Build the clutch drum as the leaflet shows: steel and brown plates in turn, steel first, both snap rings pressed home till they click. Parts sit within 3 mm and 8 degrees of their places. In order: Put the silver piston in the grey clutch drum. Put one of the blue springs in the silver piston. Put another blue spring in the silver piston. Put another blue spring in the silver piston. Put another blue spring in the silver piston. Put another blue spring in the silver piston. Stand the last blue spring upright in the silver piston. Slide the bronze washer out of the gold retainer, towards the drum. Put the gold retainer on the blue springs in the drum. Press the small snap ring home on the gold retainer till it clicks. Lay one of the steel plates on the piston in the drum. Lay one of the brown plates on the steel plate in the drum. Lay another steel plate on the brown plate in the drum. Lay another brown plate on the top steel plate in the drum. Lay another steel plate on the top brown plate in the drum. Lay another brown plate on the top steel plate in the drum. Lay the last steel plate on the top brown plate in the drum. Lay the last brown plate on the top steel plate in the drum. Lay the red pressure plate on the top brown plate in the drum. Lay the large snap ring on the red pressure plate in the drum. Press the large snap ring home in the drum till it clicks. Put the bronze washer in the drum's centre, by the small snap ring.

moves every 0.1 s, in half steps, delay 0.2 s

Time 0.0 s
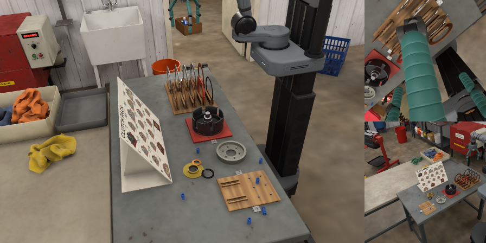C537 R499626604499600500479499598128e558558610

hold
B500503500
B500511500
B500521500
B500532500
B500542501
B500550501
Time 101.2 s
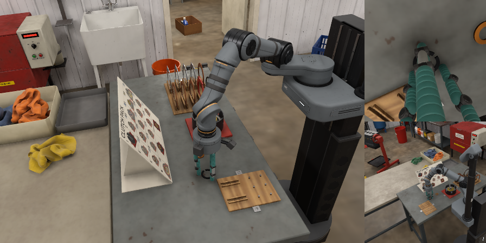C537 R513714449499600500454500589049e542598479

hold
hold
hold
hold
R501462514500514498500
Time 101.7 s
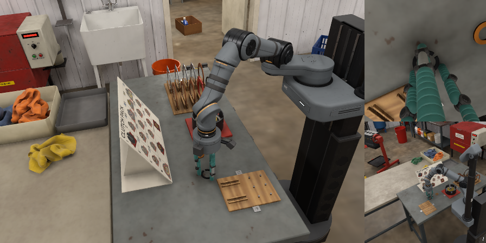C537 R513714449500600500454500589048e542598479

R502424533500532498500
R504412566500554500500
R508422597500572500500
R507436613500586498500
R508448618502594498500
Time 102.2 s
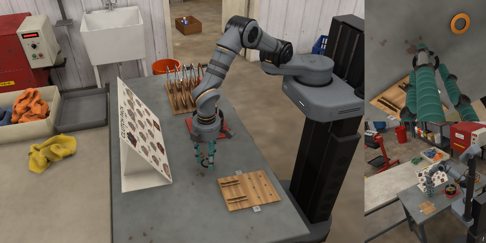C537 R513701457499600500476500597048e545588487

R509458616502596498500
R509464616502596498500
R510470622502596498500
R509476626502596498500
R508492628502588498500
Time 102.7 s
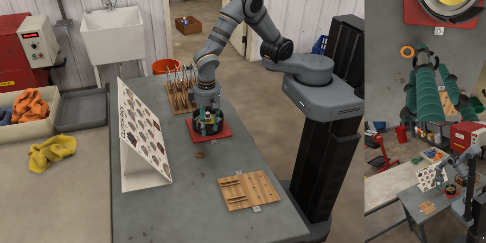C537 R515687488499600499558501581048e552573512

R508510620502574498500
R505538582502550500500
R502554541502530500500e478526520
R500540512e481522505
R500516502500502500500
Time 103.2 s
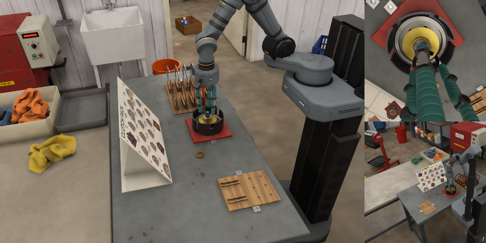C537 R517688519500600499598500521048e555570530

hold
hold
hold
hold
R500508500500502500500
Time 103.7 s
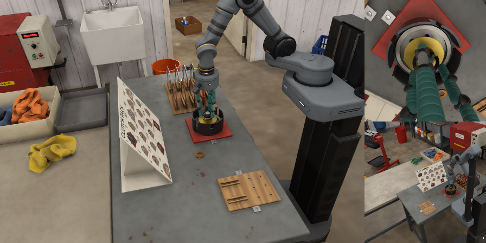C537 R518693521500600500599500515048e552573531

R500516500500504500500
R500516502
R498512502500502500500
R500510500
R500508498
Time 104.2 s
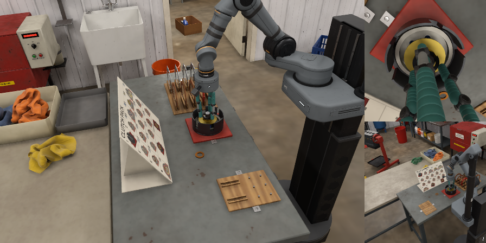C537 R517696521501600500599499513048e551574531

R500508500
R500510500
R500514500
R500520500
R500522500
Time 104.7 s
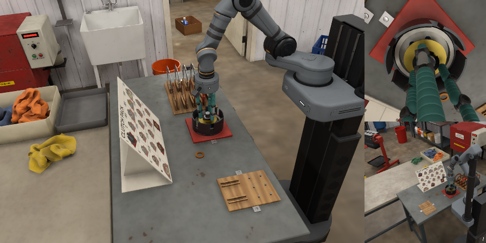C537 R517698521500600500599500513048e549575531

R500524500
hold
hold
hold
hold
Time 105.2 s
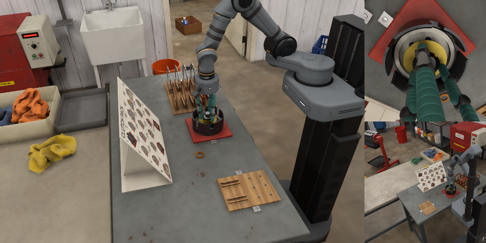C537 R517699521500600499599500513048e549576531

R500506500502500498510
R500498500
R500494500
R500490500
R500486500
R500480500
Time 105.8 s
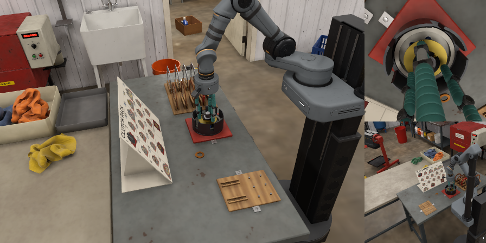C537 R517698521500600500599499513058e549576530

R500472500
R497462504500500500495
R485448524502498500500
R470438549508498501489
R453444579514498503500
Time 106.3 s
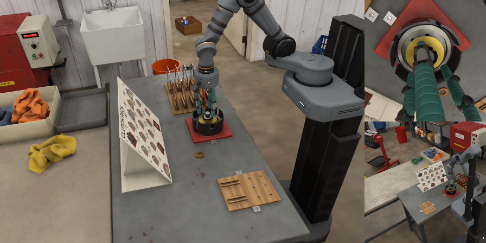C537 R517690522500600500599500513056e553572531

R438456600520496504495
R432466613524496504500
R429472617528496505493
R429476619529496506500
R431478619529496506493
